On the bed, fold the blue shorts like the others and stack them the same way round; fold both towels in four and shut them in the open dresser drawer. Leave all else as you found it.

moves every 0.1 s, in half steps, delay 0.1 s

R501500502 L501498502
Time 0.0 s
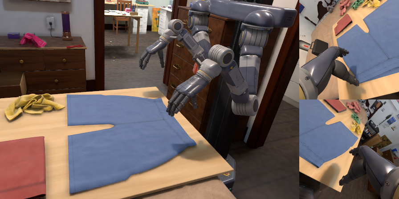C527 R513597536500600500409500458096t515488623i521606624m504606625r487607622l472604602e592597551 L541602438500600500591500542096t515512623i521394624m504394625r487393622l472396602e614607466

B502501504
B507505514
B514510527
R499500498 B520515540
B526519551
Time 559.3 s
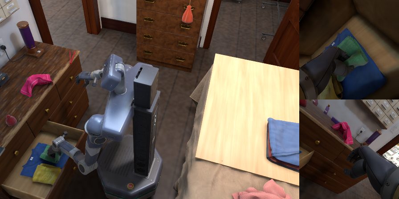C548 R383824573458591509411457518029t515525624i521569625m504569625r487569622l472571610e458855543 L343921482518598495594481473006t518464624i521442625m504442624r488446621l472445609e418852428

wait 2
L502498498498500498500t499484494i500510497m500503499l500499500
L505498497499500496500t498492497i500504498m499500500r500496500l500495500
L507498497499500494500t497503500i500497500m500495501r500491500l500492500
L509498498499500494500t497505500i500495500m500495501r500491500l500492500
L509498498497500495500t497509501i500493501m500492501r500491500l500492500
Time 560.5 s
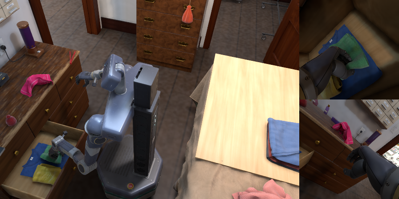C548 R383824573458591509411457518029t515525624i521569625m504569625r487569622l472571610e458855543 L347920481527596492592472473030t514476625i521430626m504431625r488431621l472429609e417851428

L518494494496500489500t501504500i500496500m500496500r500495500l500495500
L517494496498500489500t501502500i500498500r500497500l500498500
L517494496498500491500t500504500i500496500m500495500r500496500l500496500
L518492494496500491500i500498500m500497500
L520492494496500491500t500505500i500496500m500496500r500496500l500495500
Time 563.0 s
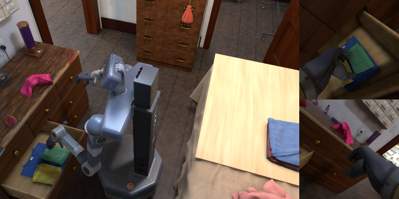C548 R383824573458591509411457518029t515525624i521569625m504569625r487569622l472571610e458855543 L350886480517598495595482473051t515486625i521420626m504420626r488419621l472417610e423853427

hold
L511480496502500502500t500498500i500501500m500501500r500502500l500502500e503500495
L520462492t500496500i500504500m500505500r500504500l500503500
L524456491501500504500t501494499i500503499m500502499r500504500l500504500
L528458492501502504500t500497500i500504500m500503500l500502500
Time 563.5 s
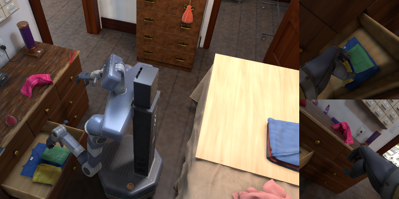C548 R383824573458591509411457518029t515525624i521569625m504569625r487569622l472571610e458855543 L352883480516599496595484473048t515485625i521422626m504421626r488421621l472419610e424853426

L535460489501502504500t500497500i500503500m500501500r500504500l500504500
L541466488501500504500t500493499i500505499m500503500r500506500l500506500
L548476486501500504500t500496500i500505500m500505500l500504500
L552486485501500504500t500496500i500505500m500505500r500505500l500504500
L556492485501500504500t500498500i500504500m500505500r500504500l500504500
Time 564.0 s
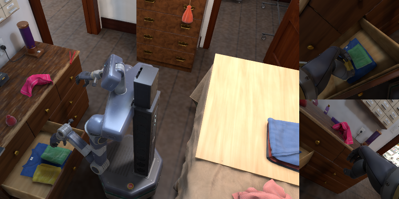C548 R383824573458591509411457518029t515525624i521569625m504569625r487569622l472571610e458855543 L363873476510599497595489472033t515477624i521429625m504427625r488429621l472426610e444856438

L561498484501500504500t500497500i500503500m500505500l500504500e617478595
L554502485t500496499i500503499m500501499e593474553
L531504490t500501500i500499500m500501500e542488503
Lt500494499i500503500m500502500e503502478
L500500500t500501501i500500501m500501501e490508471
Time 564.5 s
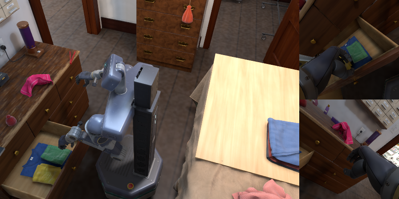C548 R383824573458590509411457518029t515525624i521569625m504569625r487569622l472571610e458855543 L375872473508600498596492472026t515473624i521433625m504431625r488432621l472430610e463852450

L502500500500500500500t500497500i500502500m500501500e489508473
L508498500t500499501i500502500m500503500r500503500l500503500e502502480
L543500491502500502500t500497499i500503499m500502499e563476503
L580504480501500504500t500498500i500503500m500503500l500503500e627444519
L587508478501500506500t500498500i500501500m500501500r500504500l500504500e633430500
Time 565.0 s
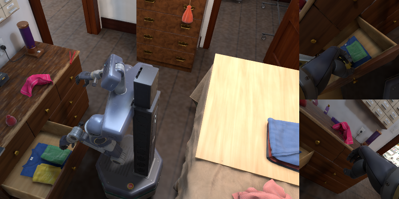C548 R383824573458591509411458518029t515525624i521569625m504569625r487569622l472571610e458855543 L381873472507600499596493472019t515470624i521436625m504435625r488435621l472433610e476847447

L570512480501500506500t500493498i500503499m500502499r500505500l500505500e606432472
L548524484502500509500t500497500i500504500m500505500e582436469
L535540489502500509500r500504500l500505500
L528554492502500509500i500502501r500503500
L522562494502500511500t500498501i500504500m500505500r500503500l500503500
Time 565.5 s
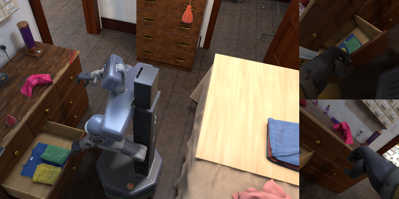C548 R383824573458591509411457518029t515525624i521569625m504569625r487569622l472571610e458855543 L395878468500600500596500472011t515466624i521440625m504439625r488440622l472438610e495833442

L513560497502500511500
L507552497502500509500t500496500
L502546498503500507500t500495498i500503499
L498542502503500507500t500499500i500499500
L491536502503500507500t500495499i500502500m500501500
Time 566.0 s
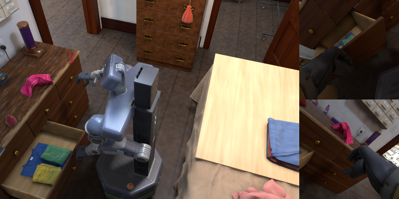C548 R383824573458590509411457518029t515525624i521569625m504569625r487569622l472571610e458855543 L398895467491600503596509472001t516461623i521445625m504444625r488443621l472441610e500828438

L489532504t501491497i500504499m500503499
L487530503501500504500t501488496i499507498m500503499
L487526503501500504500t499504501i500498500m500499500
L491514502i500498501
L498504500500500502500
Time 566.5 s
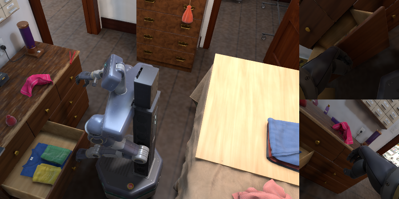C548 R383824573458591509411457518029t515525624i521569625m504569625r487569622l472571610e458855543 L395903468487599504595513472000t515458623i521445625m504446625r488443621l472441610e496832438

hold
hold
L496498501
L491498502
L489500504
